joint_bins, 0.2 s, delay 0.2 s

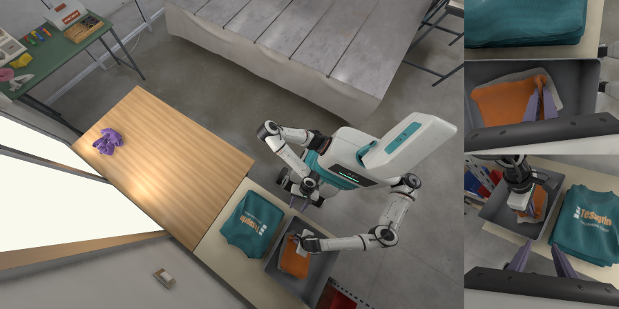R joints 136 51 -119 137 -87 62 75, 396 -141 196, 40 18 -90, 18 -98 -12, 52. L joints 94 -5 -106 52 -77 80 -32, 543 -36 54, 1 1 -100, -100 -4 -1, 9. Torso joints 318. Base. Camera 622 -399 1241, -29 -20 -94, -50 86 -3

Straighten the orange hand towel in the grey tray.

128 128 128 128 128 128 128 104 129 130 129 133 129 128 130 92 128 128 128 128
